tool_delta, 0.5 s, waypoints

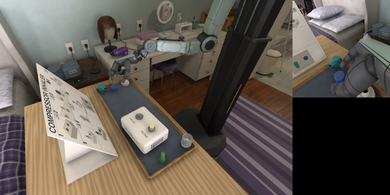R -164 494 724, -27 69 -67, -92 1 38, 30, tips 19 22 149, 19 91 150, 8 53 90, -13 49 80. Camera 574, 0 66 75, 100 0 0

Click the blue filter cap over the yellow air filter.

R473520504497501502501t500500500i500500500m500500499r500500499
